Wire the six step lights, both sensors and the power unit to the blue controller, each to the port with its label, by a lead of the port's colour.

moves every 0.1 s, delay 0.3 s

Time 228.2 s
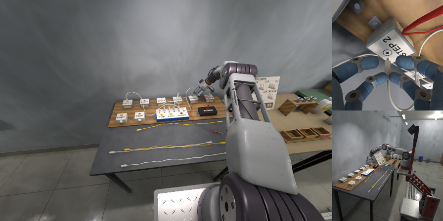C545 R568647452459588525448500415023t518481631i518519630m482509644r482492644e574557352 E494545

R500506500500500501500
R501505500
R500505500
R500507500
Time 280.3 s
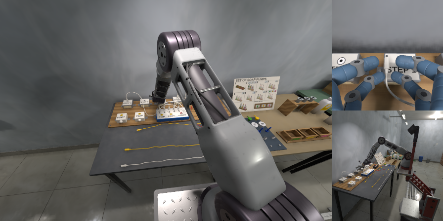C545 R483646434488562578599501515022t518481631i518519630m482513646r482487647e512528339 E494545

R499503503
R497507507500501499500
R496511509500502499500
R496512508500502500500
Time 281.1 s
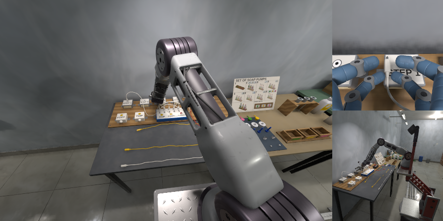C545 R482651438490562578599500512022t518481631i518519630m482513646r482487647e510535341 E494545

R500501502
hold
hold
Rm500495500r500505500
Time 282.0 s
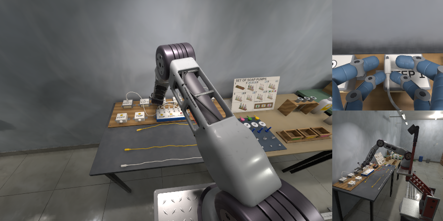C545 R482654439490562578599500512022t518481631i518519630m482510647r482490647e510537342 E494545

Rm500492498r500508497
Rm500491497r500509497
Rm500491495r500510496
hold
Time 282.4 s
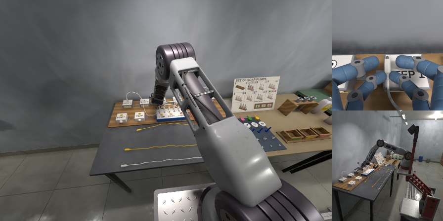C545 R482653439490562578599500512022t518481631i518519630m482509648r482491647e510537342 E494545

hold
Rm500488493r500512493
Rm500484492r500513493
hold
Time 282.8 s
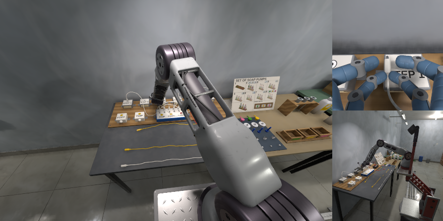C545 R482653439490562578599500512022t518481631i518519630m482509647r482491647e510537342 E494545

Rm500485493r500512494
hold
Rm500486493
hold
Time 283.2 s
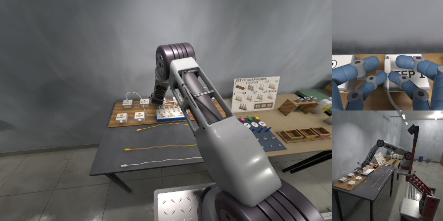C545 R482654439490562578599500512022t518481631i518519630m482508646r482491646e510537342 E494545

hold
hold
R500494500
R500487500
R500479500
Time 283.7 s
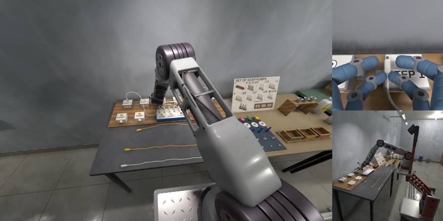C545 R482654439490562578599500512023t518481631i518519630m482508646r482491646e510537342 E494545

R500475500
R500477500
R500484500
R500492500
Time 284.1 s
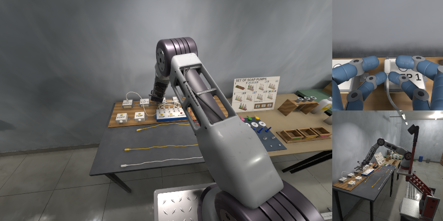C545 R482646439490562578599500512023t518481631i518519630m482508646r482491646e511531339 E494545

hold
hold
hold
hold
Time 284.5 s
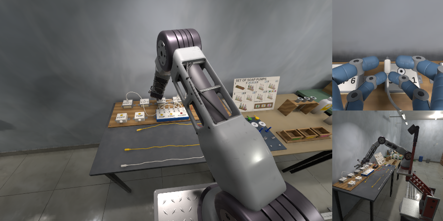C545 R482641439490562578599500512023t518481631i518519630m482508646r482491646e511527338 E494545

R503501499498503503500
R506501498495506507500
R508501497493508510500
R509501496492509511500
R509501496491510512500
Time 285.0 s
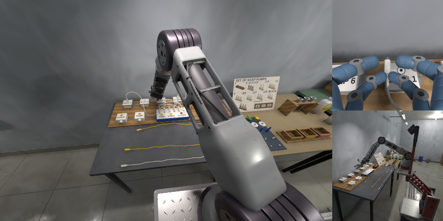C545 R483642439491564576600505508023t518481631i518519630m482508646r482491646e512527338 E494545

R509501496491510513500
R509501496491510513500
R509502495491511512500
R508501496491511512500
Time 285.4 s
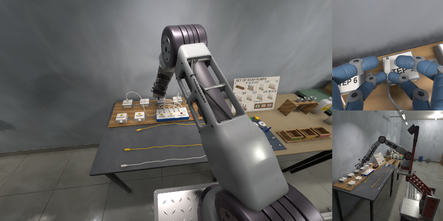C545 R487642437489571569597523492023t518481631i518519630m482508646r482491646e516524338 E494545

R507500496491511512500
R507500497491511512500
R506500497492511512500
R505500498492510511500
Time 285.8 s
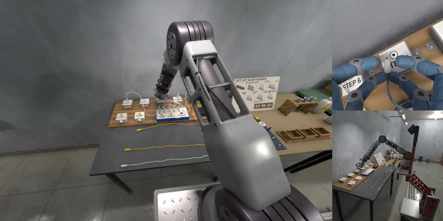C545 R490643435486578561588538472023t518481631i518519630m482508646r482491646e519523338 E494545

R504500498492509509500
R504501498492509509500
R504500498491511510500
R505499499491512511500
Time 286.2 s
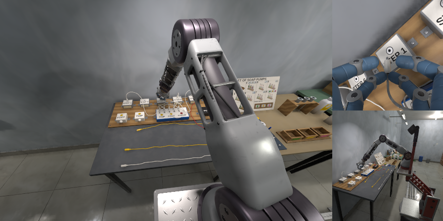C545 R492643434481582554576547455023t518481631i518519630m482508646r482491646e523522339 E494545

R504499500491512511500
R503499501491511511500
R503499502491511510500
R503498503491512510500
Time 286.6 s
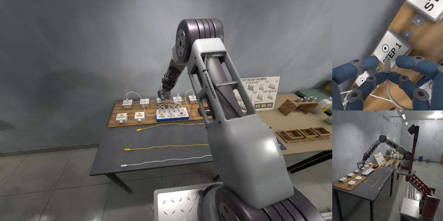C545 R494643433476585546558551436023t518481631i518519630m482508646r482491646e526522340 E494545

R502499503491512511500
R502499505490512511500
R501499506490512511500
R501500506491512510500
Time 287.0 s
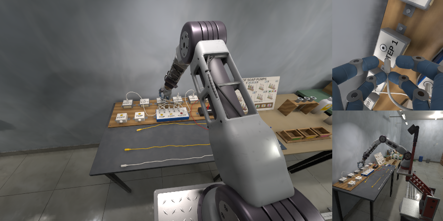C545 R494642434470587539538548421023t518481631i518519630m482508646r482491646e529524342 E494545

R501499507491511510500
R501499509490511511500
R501500509490512511500
R501499509490512510500
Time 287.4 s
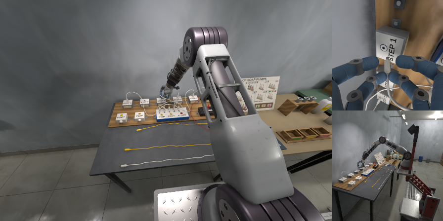C545 R495642436463587532515540410023t518481631i518519630m482508646r482491646e532528344 E494545

R502498508489511510500
R503498508489511510500
R503498508489511510500
R502500507489511509500
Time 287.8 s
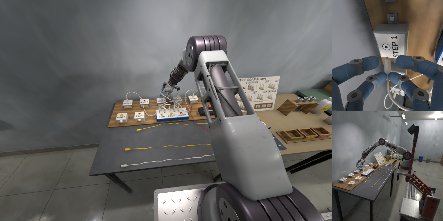C545 R495641440454585525494525403023t518481631i518519630m482508646r482491646e535534347 E494545

R501504507489510509500
R499509506491508507500
R496516504495505504500
R496515502498502502500
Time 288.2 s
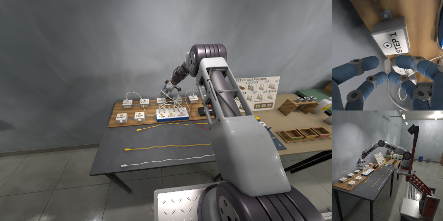C545 R496642443446582519476507403023t518481631i518519630m482508646r482491646e539541351 E494545

R498508501
hold
hold
hold
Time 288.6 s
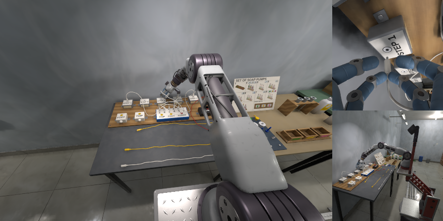C545 R494647444444581517471500404023t518481631i518519630m482508646r482491646e539548352 E494545

R499504500
R499508500499500500500
R500510500
R500508500
R500506500
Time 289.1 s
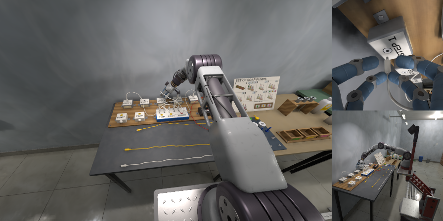C545 R494648444444581517471500404023t518481631i518519630m482508646r482491646e539549353 E494545

R500504500
R500503500
R500503500
R500503500
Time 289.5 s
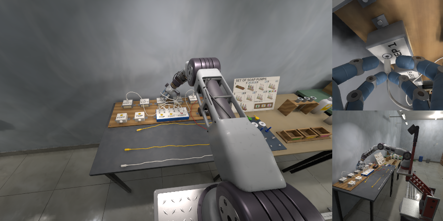C545 R494651444444581517471500404023t518481631i518519630m482508646r482491646e538552353 E494545

hold
hold
R500504500
R500505500
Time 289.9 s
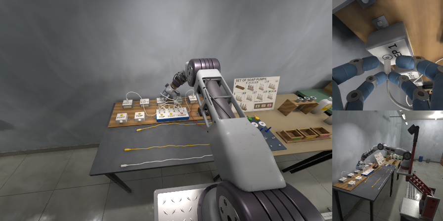C545 R494652444444581517471500404023t518481631i518519630m482508646r482491646e539552354 E494545

R500506500
R500507499
hold
hold
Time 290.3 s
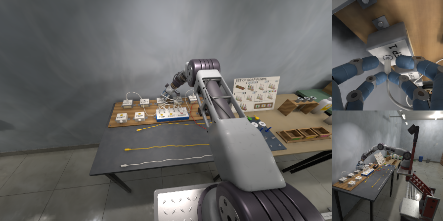C545 R494652445444581517471500404023t518481631i518519630m482508646r482491646e539553354 E494545

hold
hold
R499508499
R499511499
R500513499
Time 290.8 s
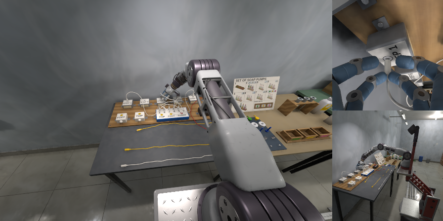C545 R494652445443581517471500404023t518481631i518519630m482508646r482491646e539553354 E494545

R500514499
R500513499
R500515499499500499500
hold
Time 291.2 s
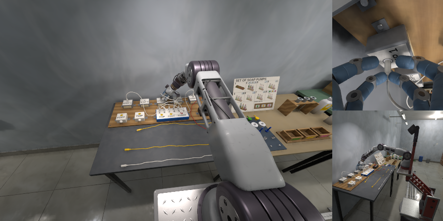C545 R494654445443580517471500404023t518481631i518519630m482508645r482491645e539554354 E494545

R499513499
R499506499
R499498499
R499497499
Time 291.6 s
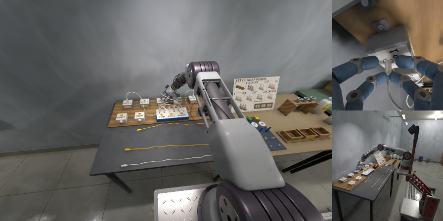C545 R494654445442580517471500404023t518481631i518519630m482509645r482492645e539555354 E494545

hold
hold
R500499500m500506500r500496500
Rm500511500r500493500
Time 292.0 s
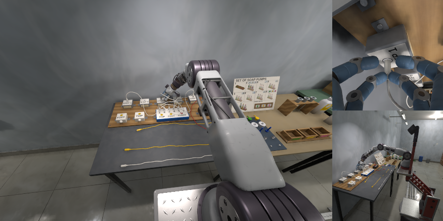C545 R494653444444581516471499404022t518481631i518519630m482508645r482491646e539554354 E494545

Rm500510499r500491500
Rm500508500r500495500
Rm500500501r500500501
Rm500496502r500503501
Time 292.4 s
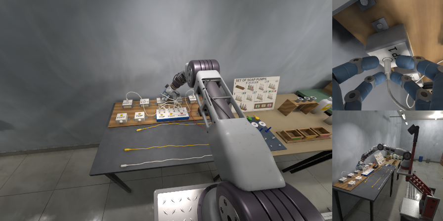C545 R494653444444581517471500404022t518481631i518519630m482516645r482486646e539553354 E494545

hold
hold
Rm500498500
hold
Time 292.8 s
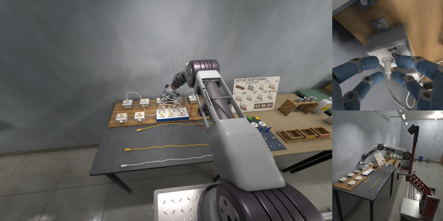C545 R494653444444581517471500404023t518481631i518519630m482515647r482486647e539553354 E494545

hold
R506491498
R512481497
R516470496
R516465496
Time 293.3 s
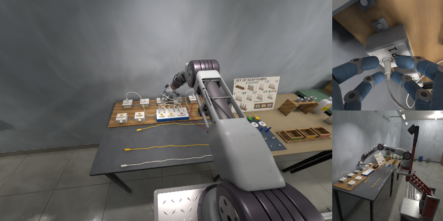C545 R495652444444581516471499404022t518481631i518519630m482513647r482487647e539552353 E494545

R513465496
R507472497501500499500
R504475495506503497500
R503476492511505495500
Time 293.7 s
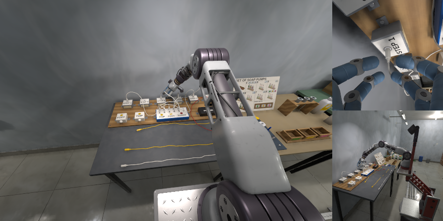C545 R501638442444581517471500404022t518481631i518519630m482513647r482487647e543540350 E494545

R506482486513507492500
R511491481512508489500
R516494475510508487500
R521496471509507485500
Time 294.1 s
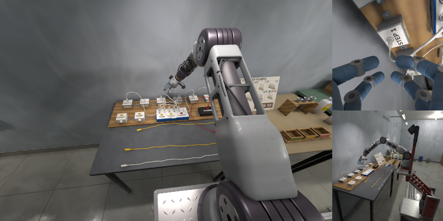C545 R504629439451581532465515408022t518481631i518519630m482513647r482487647e541523343 E494545

R525497466507506484500
R527499463505506484500
R528502464503506485500
R526504465502505486500
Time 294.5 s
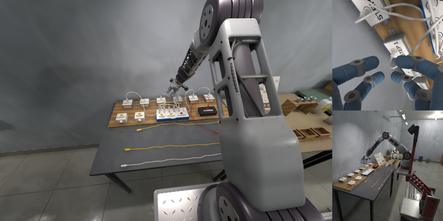C545 R513626427473584548461536415022t518481631i518519630m482513647r482487647e539507332 E494545

R524506467501504487500
R523507469499503487500
R523508471498503488500
R525509467497503487500
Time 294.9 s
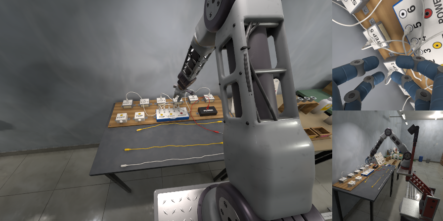C545 R525627413495585552463547420022t518481631i518519630m482513647r482487647e538498324 E494545

R529510462497503486500
R532510459496503484500
R533511458495503484500
R532512458494503484500
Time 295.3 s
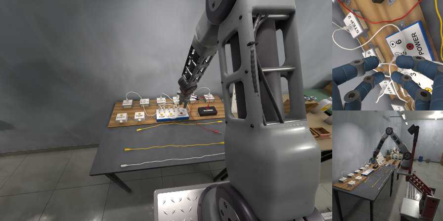C545 R537631398513586550470551420022t518481631i518519630m482513647r482487647e537495320 E494545

R531513458493503484500
R530514458491502483500
R530515459490502484500
R530516460489502484500
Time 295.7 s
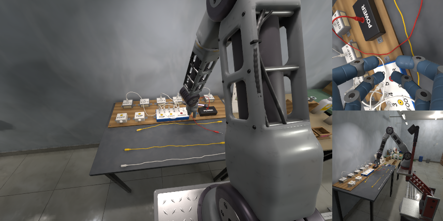C545 R552635380536584542479551417022t518481631i518519630m482513647r482487647e537495320 E494545

R529517461489501485500
R527518462488501485500
R526518462488501485500
R525517463487501486500
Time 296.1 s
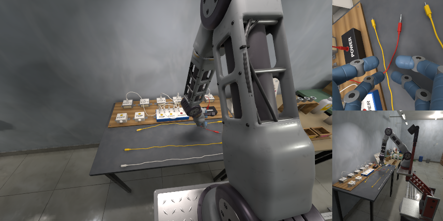C545 R566642362555578528488541410022t518481631i518519630m482513647r482487647e535500325 E494545

R524515463487500486500
R523512464487500486500
R521509464486499487500
R520509464486499487500
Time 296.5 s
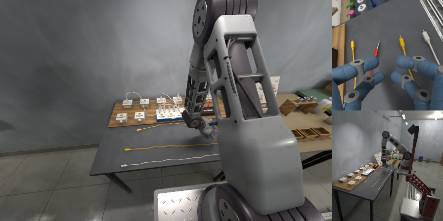C545 R578649345572568514495525403022t518481631i518519630m482513647r482487647e534512335 E494545

R519512466487499487500
R514516474489499490500
R508519484494500494500
R503516493497500497500
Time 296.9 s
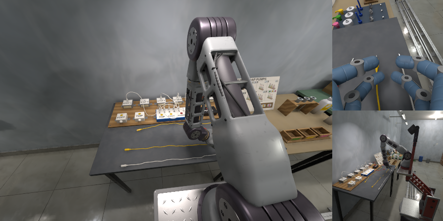C545 R587653329584555503500506400022t518481631i518519630m482513647r482487647e533526343 E494545

R501508498
R500502500
hold
hold
